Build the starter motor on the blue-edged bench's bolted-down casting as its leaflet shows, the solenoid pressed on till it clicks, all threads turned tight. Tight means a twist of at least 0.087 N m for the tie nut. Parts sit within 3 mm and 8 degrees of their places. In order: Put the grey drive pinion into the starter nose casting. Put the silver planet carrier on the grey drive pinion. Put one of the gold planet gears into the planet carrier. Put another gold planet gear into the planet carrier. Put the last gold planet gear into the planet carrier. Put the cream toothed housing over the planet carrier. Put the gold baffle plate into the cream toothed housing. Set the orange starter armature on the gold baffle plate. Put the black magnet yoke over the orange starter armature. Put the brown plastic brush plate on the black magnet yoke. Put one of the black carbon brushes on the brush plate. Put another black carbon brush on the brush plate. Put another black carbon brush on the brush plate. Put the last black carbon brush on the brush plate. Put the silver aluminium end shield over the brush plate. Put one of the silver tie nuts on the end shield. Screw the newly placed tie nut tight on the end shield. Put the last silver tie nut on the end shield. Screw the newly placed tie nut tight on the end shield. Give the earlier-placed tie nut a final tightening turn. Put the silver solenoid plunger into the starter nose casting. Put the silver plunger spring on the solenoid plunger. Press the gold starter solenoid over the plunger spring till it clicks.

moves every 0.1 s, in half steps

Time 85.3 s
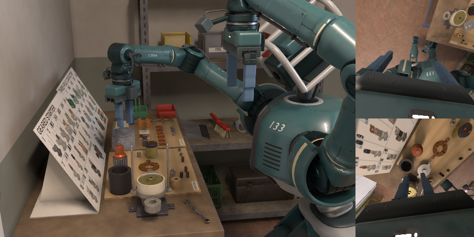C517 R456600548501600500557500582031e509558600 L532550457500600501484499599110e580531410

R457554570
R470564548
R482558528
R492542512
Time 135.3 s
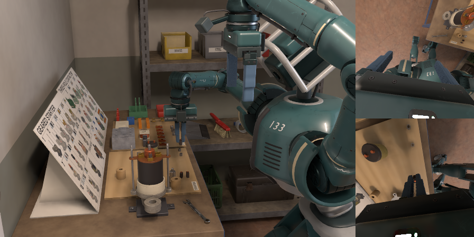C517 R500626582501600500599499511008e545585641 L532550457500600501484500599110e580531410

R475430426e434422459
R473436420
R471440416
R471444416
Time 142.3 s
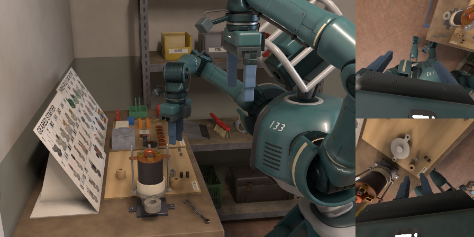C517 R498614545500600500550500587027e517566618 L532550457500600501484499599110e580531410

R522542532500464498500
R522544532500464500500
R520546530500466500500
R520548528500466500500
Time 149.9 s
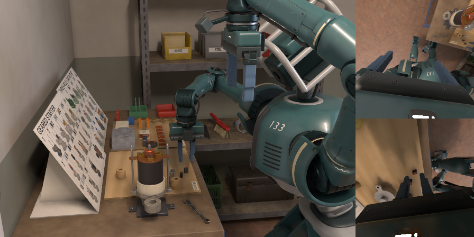C517 R505637566501600499599500513027e534584636 L532550457500600501484500599110e580531410

R486428472502530498500e468456474
R482482466500530498500
R484538468500530500500
R490566480500526500500
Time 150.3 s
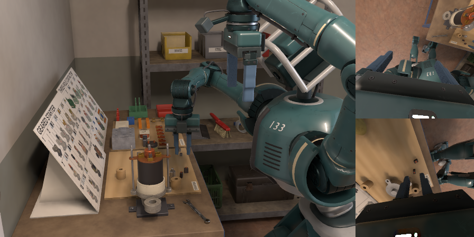C517 R502632560501600500600499491027e527578631 L532550457500600501484500599110e580531410

R494560490500518500500
R498542496498510500500
R500526500498506500500
R500512500
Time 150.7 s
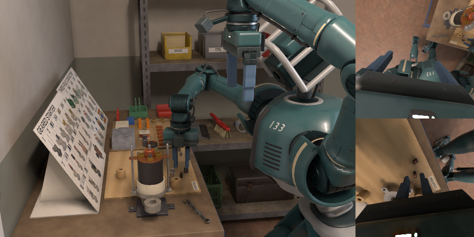C517 R502642558502600500598498481027e525581630 L532550457500600501484500599110e580531410

hold
hold
hold
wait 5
R500514502502500502500
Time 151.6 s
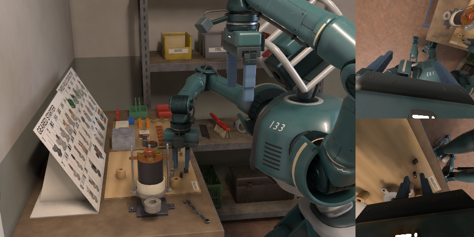C517 R502642558501600499598498481027e525581630 L532550457500600501484499599110e580531410

R500526502
R500528500
R500522500
R500514500
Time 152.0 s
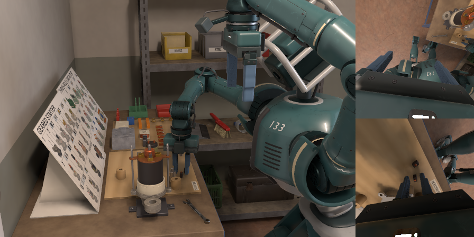C517 R502647559501600500598499481027e524583630 L532550457500600501484499599110e580531410

hold
hold
hold
R500500500500500500480
hold
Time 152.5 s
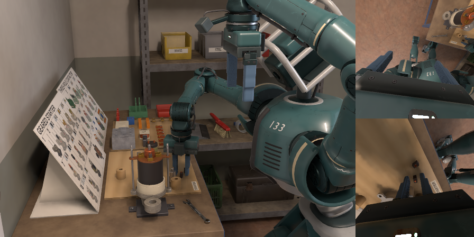C517 R502648559501600500598499481023e524584630 L532550457500600501484499599110e580531410

hold
hold
hold
hold
R500490500500502500497
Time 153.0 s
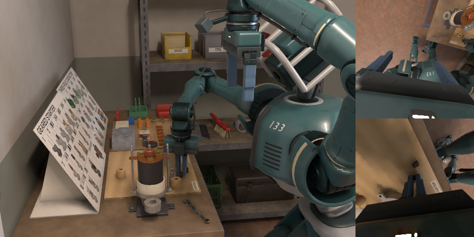C517 R502648559501600500598499481008e524584630 L532550457500600501484499599110e580531410

R500474500e504484500
R498452498500510500500e506476502
R498430494500522500500e504470498
R496418488500532500500
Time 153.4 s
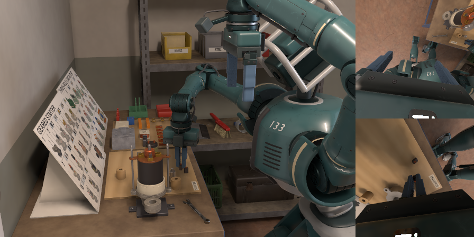C517 R501638558500600500596500473008e525579630 L532550457500600501484500599110e580531410

R494416480500536500500
R492422474500536500500
R490426468500536498500
R488432462500536498500e480452462
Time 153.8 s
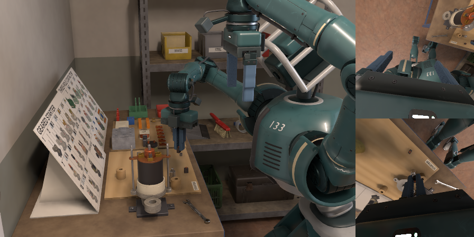C517 R500621553501600500586499449008e522571625 L532550457500600501484500599110e580531410

R486436458500534500500
R486440456502534500500
R484444452500536500500
R482448448500536500500
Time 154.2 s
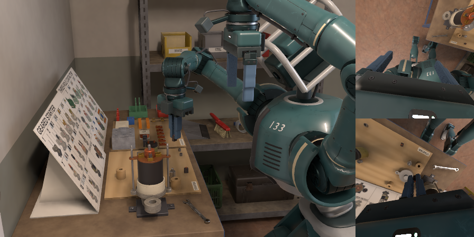C517 R497608543501600501569500428008e517561615 L532550457500600501484500599110e580531410

R481450444500536500500
R481452442500536500500
R479454440500536500500
R477456438500536502500e489458434
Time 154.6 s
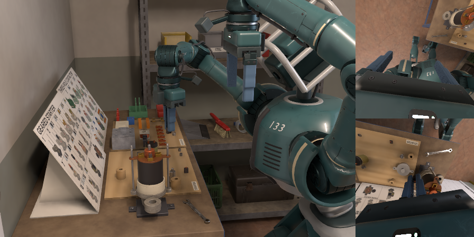C517 R493598531502600501548500412008e513553602 L532550457500600500484500599110e580531410

R477460434500534500500e491460430
R477474430500534500500
R475496426500536500500
R479524440500530502500
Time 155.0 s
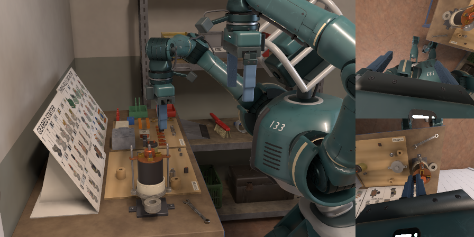C517 R488592516502600501524501403008e511547587 L532550457500600500484500599110e580531410

R488548466498522502500
R494552488498514500500
R498540498
R500524500
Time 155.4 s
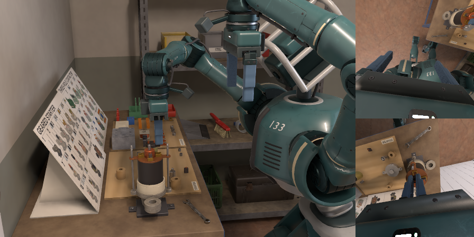C517 R486602512502600501512500401008e508549583 L532550457500600501484500599110e580531410

hold
hold
R500500500
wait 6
R500502500
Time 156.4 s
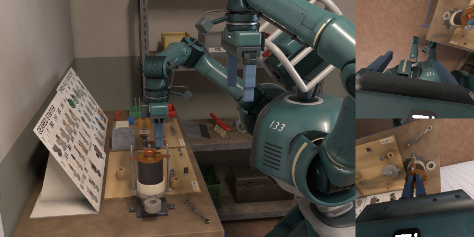C517 R486603512502600500512500401008e508549584 L532550457500600501484499599110e580531410

R500504500
R498508500
R498510500
R500510500
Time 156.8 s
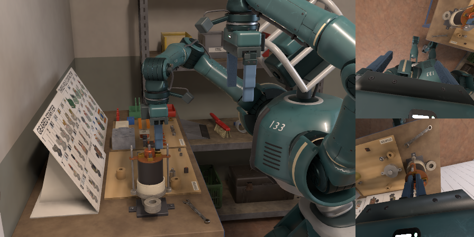C517 R486604511502600500512500401008e508550584 L532550457500600501484499599110e580531410

R500510500
R500508500
R500506500
R500504500
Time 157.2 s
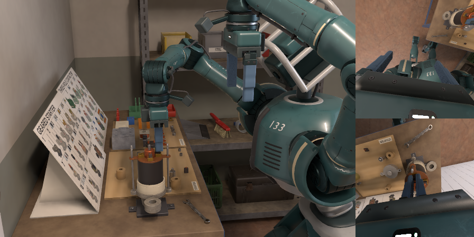C517 R486606511502600500512500401008e507551584 L532550457500600501484499599110e580531410

hold
R500502500
R500504500
R500506500
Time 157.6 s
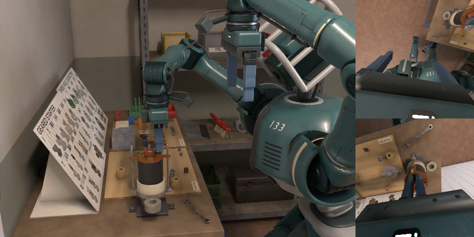C517 R486607511502600500512500401008e507551584 L532550457500600501484499599110e580531410

R500508500
R500508500
R500506500
R500504500
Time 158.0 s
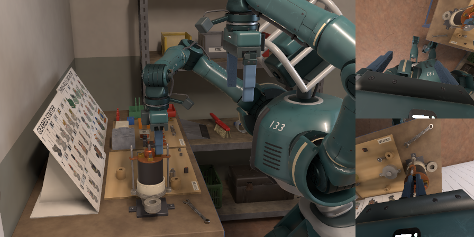C517 R486608512502600500512500401008e507551584 L532550457500600501484499599110e580531410

hold
R500500500
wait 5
R500500500500500500519
hold
hold
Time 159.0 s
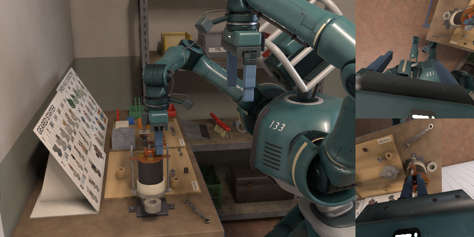C517 R486608512502600500512500401017e507551584 L532550457500600501484499599110e580531410

hold
hold
R500486500
R500470502
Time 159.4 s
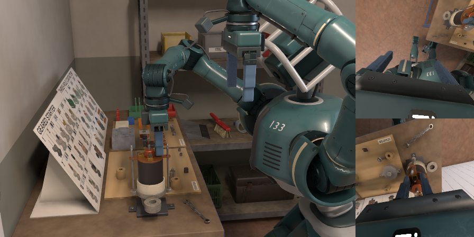C517 R486607512502600500512500401027e507551584 L532550457500600501484500599110e580531410

R504448512
R510434528500498500500
R520456554
R529494578500498500500
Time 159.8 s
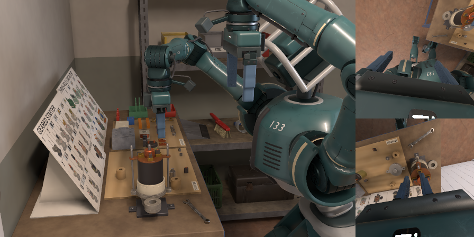C517 R488597517502600500513500401027e511548589 L532550456500600501484499599110e580531410

R531528590500496500500
R531544590
R531554586502498500500e533534586
R529558582502498500500e535536580
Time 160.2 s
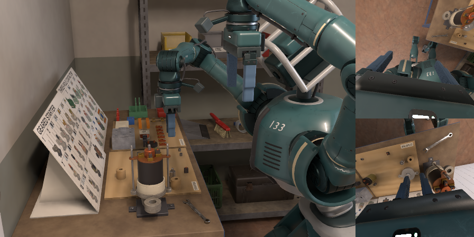C517 R494605536501600500515500401027e517554608 L532550457500600501484499599110e580531410

R527560580500496500500e537544578
R527562580500496500500
R527566576
R527570570500498500500
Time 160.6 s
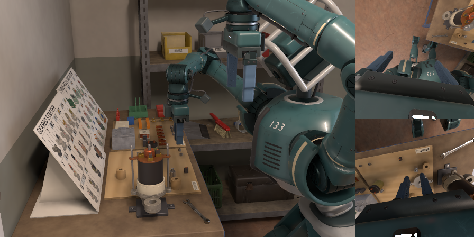C517 R500618553501600500517500402027e525565625 L532550457500600501484499599110e580531410

R523576562500496500500
R518580554
R512576540
R508568524500498500500
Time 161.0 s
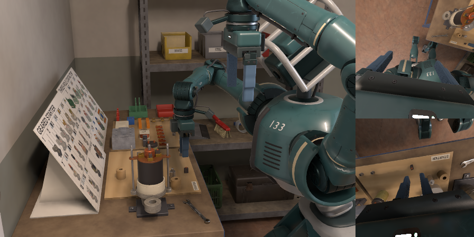C517 R504634565501600500519499402027e533578635 L532550457500600501484499599110e580531410

R504550512
R502530504
R500514502
hold
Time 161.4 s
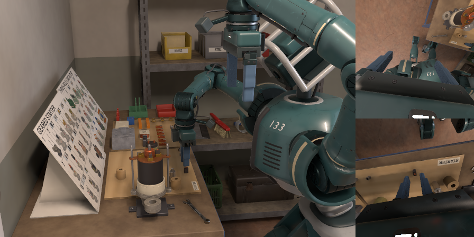C517 R505642566501600500520499402027e534581636 L532550457500600501484499599110e580531410

hold
hold
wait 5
R500514498e498494498
R500526498502500498500
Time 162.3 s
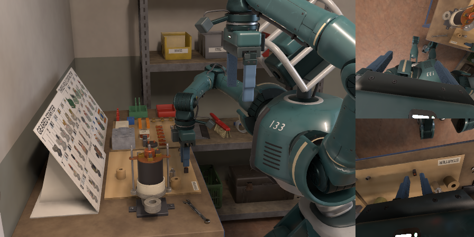C517 R505643566501600499520499402027e534581636 L532550457500600501484500599110e580531410

R500528500
R500524500
R502514500
hold
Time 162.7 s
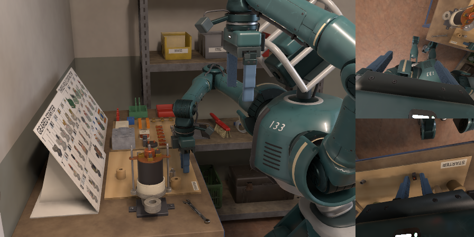C517 R505648566502600501520500402027e532581635 L532550457500600501484500599110e580531410

R500500500
hold
R500500500500500500480
R500500500
hold
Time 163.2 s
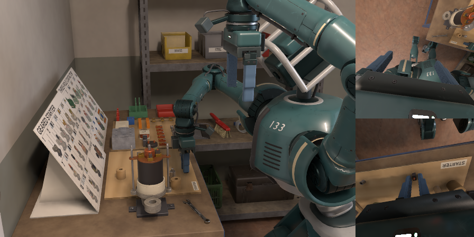C517 R505648566502600501520500402013e532581635 L532550457500600501484500599110e580531410

hold
hold
hold
R500496500500500500497
R500482500
